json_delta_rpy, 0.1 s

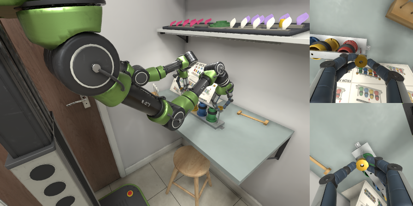R 724 -150 996, -1 1 -100, -87 49 1, 21, tips 0 -20 145, 12 19 146, -12 19 146. L 726 182 996, 0 -1 -100, 1 100 -1, 23, tips 0 21 145, 12 -20 146, -12 -19 146. Base. Camera 50 -568 1484, 43 74 -52, 84 -54 -8

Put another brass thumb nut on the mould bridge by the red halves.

{"right": {"position": {"x": 0.3, "y": -0.2, "z": 0.0}, "rotation": {"roll": -0.1, "pitch": -0.1, "yaw": -12.7}, "grip": 0.03, "thumb": {"thumb_x": 0.0, "thumb_y": 1.2, "thumb_z": -0.9}, "index": {"index_x": 0.0, "index_y": -0.9, "index_z": -0.6}, "middle": {"middle_x": 0.0, "middle_y": -1.3, "middle_z": -0.6}}, "left": {"position": {"x": 0.1, "y": 0.4, "z": 0.3}, "rotation": {"roll": 0.0, "pitch": 0.2, "yaw": -12.7}, "grip": 0.04, "thumb": {"thumb_x": 0.0, "thumb_y": -4.5, "thumb_z": -2.1}, "index": {"index_x": 0.0, "index_y": 3.5, "index_z": -1.1}, "middle": {"middle_x": 0.0, "middle_y": 3.4, "middle_z": -1.1}}}
